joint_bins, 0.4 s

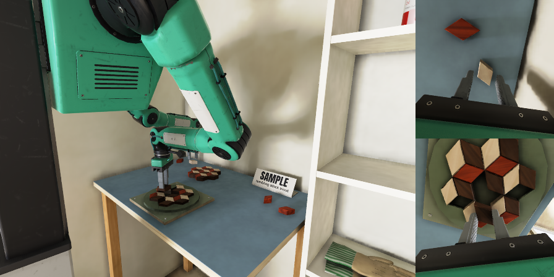R joints 43 -10 -98 81 -137 85 -31, 312 211 66, 0 0 -100, -79 -61 0, 28. L joints 41 23 -2 36 18 -79 72, 672 520 43, 0 0 -100, 100 0 0, 42. Torso joints 897. Camera -94 -607 452, 60 77 -21, 79 -62 0

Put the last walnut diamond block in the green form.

128 128 128 127 128 127 128 0 128 128 128 129 128 128 128 97 128
